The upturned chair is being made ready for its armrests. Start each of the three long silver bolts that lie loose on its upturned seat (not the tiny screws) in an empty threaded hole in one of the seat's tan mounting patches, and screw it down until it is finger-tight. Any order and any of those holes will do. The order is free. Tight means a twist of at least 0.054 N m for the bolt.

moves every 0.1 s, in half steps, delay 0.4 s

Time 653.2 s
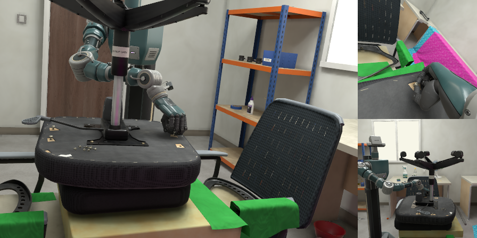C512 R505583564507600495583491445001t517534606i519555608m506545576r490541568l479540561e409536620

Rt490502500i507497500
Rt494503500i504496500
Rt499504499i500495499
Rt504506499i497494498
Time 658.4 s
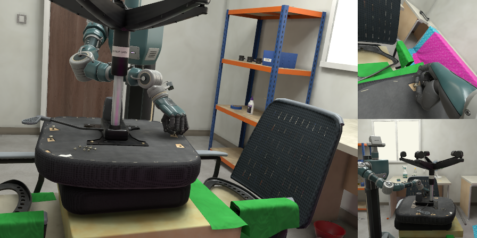C512 R505583564507600495583491445000t512537606i523553608m506545576r490541568l479540561e409536620

Rt503499500i499501500
Rt503498500i499503500
Rt502497500i499506500
Rt500497500
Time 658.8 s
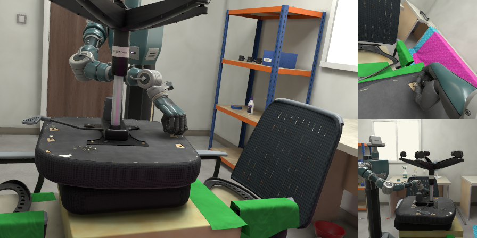C512 R505583564507600495583491444000t516536606i520554608m506545576r490541568l479540561e409536620

Rt496499500i503502500
Rt492501500i507499500
Rt491502500i509497500
Rt493503500i505496500
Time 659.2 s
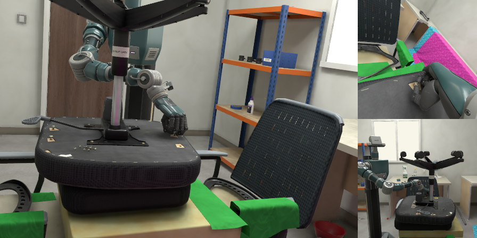C512 R505583564507600495583491445005t518532606i519559608m506545576r490541568l479540561e409536620

Rt499504499i501495499
Rt503505499i497494498
Rt505506499i496493498
Rt504503500i497496499
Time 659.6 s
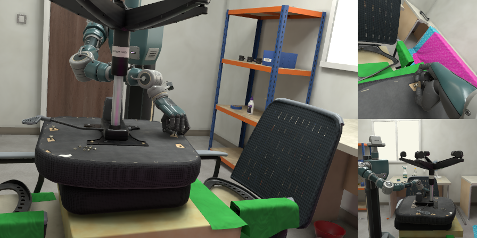C512 R505583564507600495583491445002t509534606i527557609m506545576r490541568l479540561e409536620

hold
Rt504502499i497497498
Rt504501499i497498498
Rt505501498i497498498
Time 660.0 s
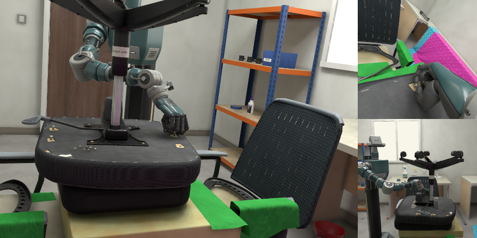C512 R505583564507600495583491445000t511538606i525552608m506545576r490541568l479540561e409536620

Rt505502498i497498498
Rt505502498i497497498
Rt505503499
Ri499497499
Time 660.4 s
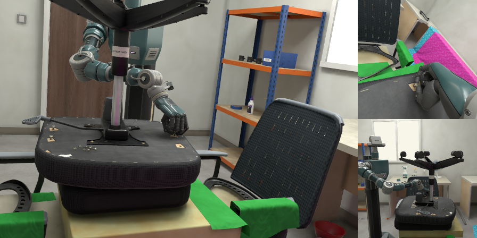C512 R505583564507600495583491445000t514536606i522553608m506545576r490541568l479540561e409536620

Rt503498500i500502500
Rt502497500i499505500
Ri499506500
Rt498498500i502504500
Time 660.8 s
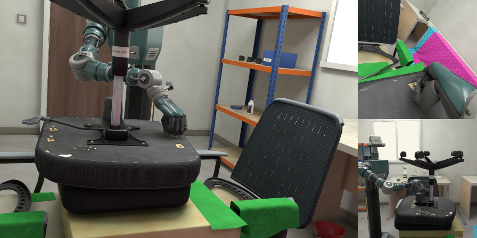C512 R505583564507600495583491444000t517535606i519554608m506545576r490541568l479540561e409536620

Rt494500500i506501500
Rt491502500i509497500
Rt492502500
Rt496503500i502495500
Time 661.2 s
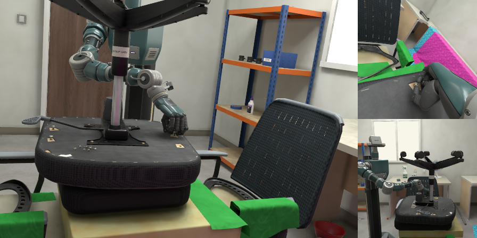C512 R505583564507600495583491445005t518532606i519559608m506545576r490541568l479540561e409536620

Rt501505499i498494499
Rt504506499i496493498
Rt505505499
hold
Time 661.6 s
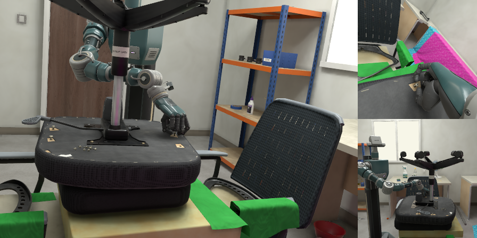C512 R505583564507600495583491445000t509534606i527555608m506545576r490541568l479540561e409536620

Rt503502499i497497498
Rt504501499i497498498
Rt505501499i497498498
Rt505501499i497498498
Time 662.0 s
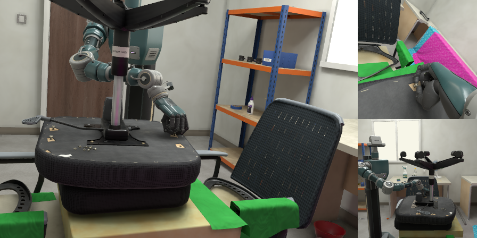C512 R505583564507600495583491445000t511538606i525552608m506545576r490541568l479540561e409536620

Rt505502498i497498498
Rt505502498
Ri499497499
Rt503498500i499501500
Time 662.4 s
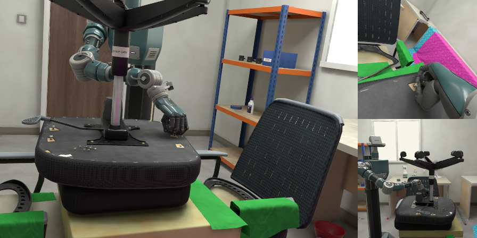C512 R505583564507600495583491445000t514536606i521554608m506545576r490541568l479540561e409536620

Ri499504500
Rt502497500i499506500
Rt500498500i501504500
Rt496499500i505502500
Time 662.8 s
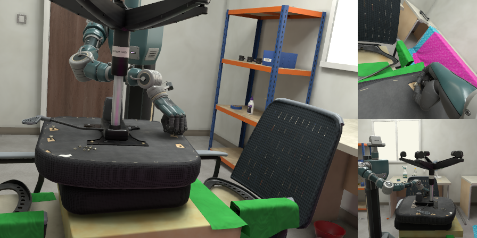C512 R505583564507600495583491444000t517535606i519554608m506545576r490541568l479540561e409536620

Rt492501500i508498500
Rt490502500i507497500
Rt494503500i504496500
Rt499504500i500495500
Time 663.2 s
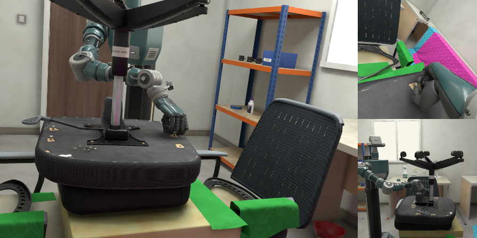C512 R505583564507600495583491445005t517532606i520559608m506545576r490541568l479540561e409536620

Rt504506499i497494499
Rt505506499i496494498
Rt504503499
hold
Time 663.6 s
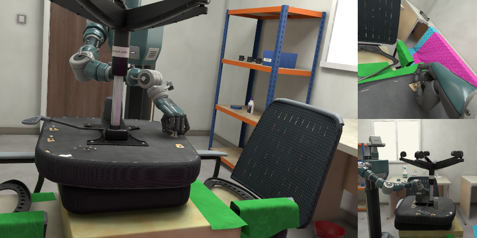C512 R505583564507600495583491445000t509536606i527554608m506545576r490541568l479540561e409536620

Rt504501499i497497498
Ri497498498
Rt505501499i496498498
Rt505502498
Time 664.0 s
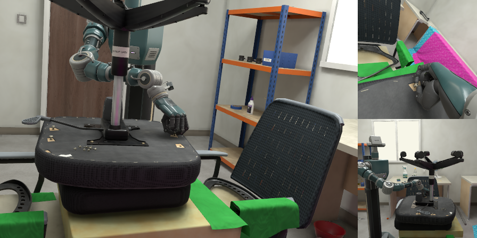C512 R505583564507600495583491445000t511538606i525552608m506545576r490541568l479540561e409536620

Rt505502498i497497498
Rt505503499i499497499
Rt504503499
Rt503498500i500503500
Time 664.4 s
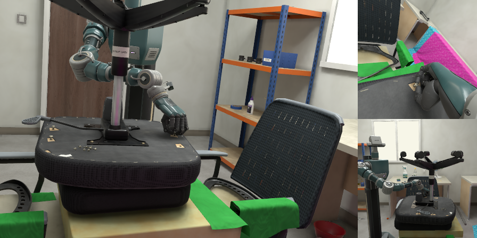C512 R505583564507600495583491445000t514536606i521554608m506545576r490541568l479540561e409536620

Rt502497500i499506500
Rt501497500
Rt497499500i503503500
Rt493500500i507499500
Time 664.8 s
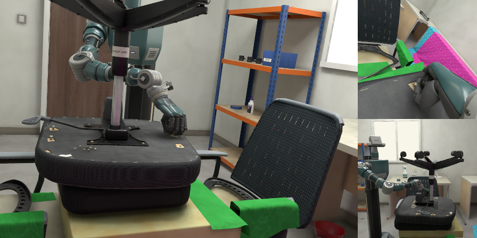C512 R505583564507600495583491445000t517535606i519554608m506545576r490541568l479540561e409536620

Rt491502500i509497500
R499500502t493502500i506496500
Rt497503499i501496499
Rt502505499i497494499
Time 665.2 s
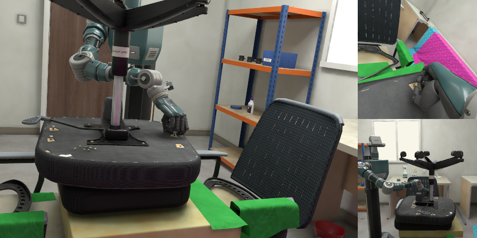C512 R505583564507600495583491445005t515532606i522559608m506545576r490541568l479540561e409536620

Rt504506499i496494498
Rt505504500
hold
Ri498497498
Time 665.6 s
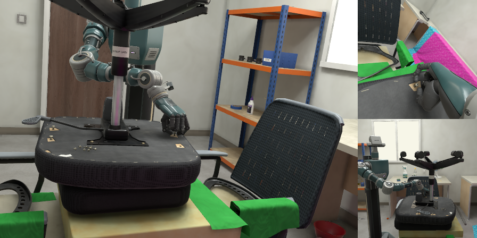C512 R505583564507600495583491445000t509536605i526554608m506545576r490541568l479540561e409536620

Rt504502499i497497499
Rt505501498i496498498
Rt505501498i496498498
Rt506502498i497497498
hold
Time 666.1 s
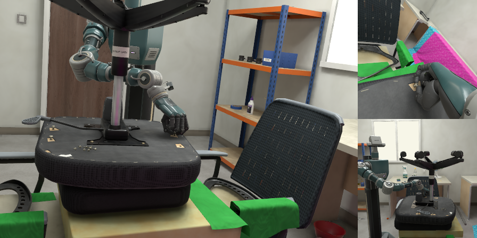C512 R505583564507600495583491445000t512537606i525553608m506545576r490541568l479540561e409536620

Rt504503499i499497499
Rt502498500i499502500
Rt502497500i499505500
Rt502497500i499506500
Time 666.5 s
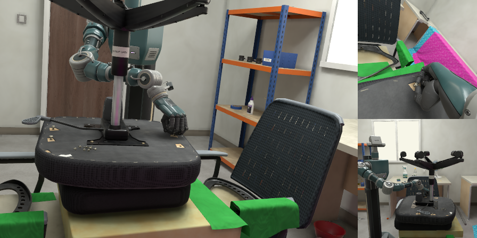C512 R505583564507600495583492444000t516536605i520554608m506545576r490541568l479540561e409536620

Rt499498500i502504500
Rt494500500i505501500
Rt491501500i508498500
Rt491502500i507496500
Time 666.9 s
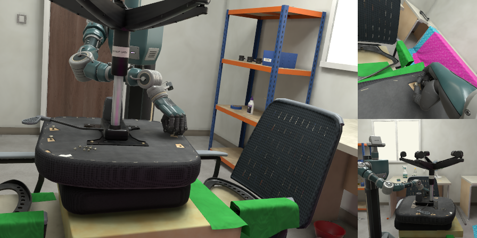C512 R505583564507600495583491445003t518533606i518557608m506545576r490541568l479540561e409536620

Rt496503500i504495500
Rt500505500i499494499
Rt504506499i496494498
Rt505505499i496495498
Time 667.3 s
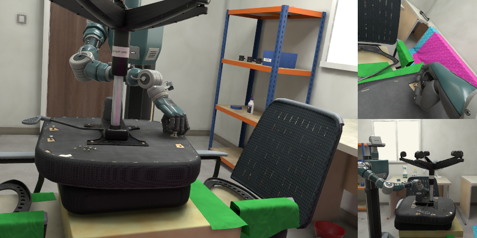C512 R505583564507600495583491445003t510533606i526558608m506545576r490541568l479540561e409536620

hold
Rt504502499
Rt504501499i498497498
Rt504501499i497497498
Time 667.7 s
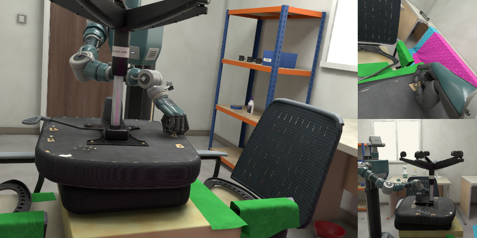C512 R505583564507600495583491445000t510538606i525552608m506545576r490541568l479540561e409536620

Rt505501499i497498498
Rt505502498i497498498
Rt505502498i497497498
Rt505503499
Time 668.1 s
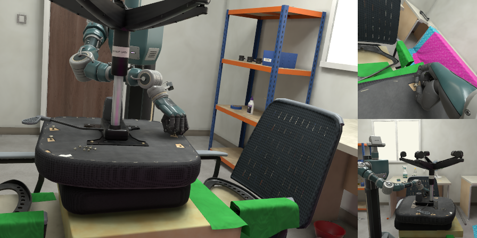C512 R505583564507600495583491445000t512537606i524553608m506545576r490541568l479540561e409536620

Rt503499500i499501500
Rt502498500i499504500
Rt502497499i499506500
Rt500498500i500504500
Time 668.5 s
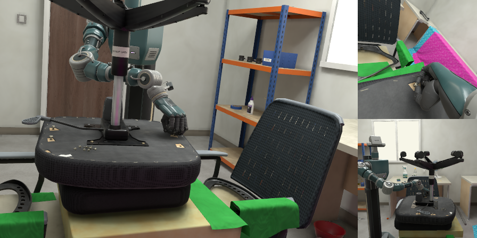C512 R505583564507600495583492444000t516536606i519554608m506545576r490541568l479540561e409536620

Rt497499500i504502500
Rt492501500i507499500
Rt491502500i508497500
Rt493502500i505496500
